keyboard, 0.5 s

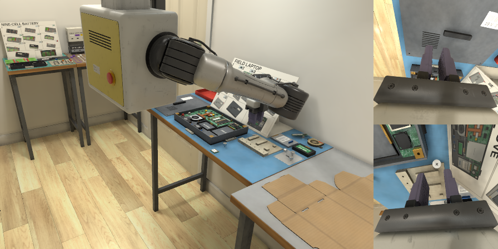R 328 542 1190, 0 100 0, 83 0 55, 30. L -77 499 1506, 0 100 0, 83 0 55, 15. Base. Camera 624, 1 44 90, 100 -3 0

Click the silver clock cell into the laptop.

R> d2 f28 s2
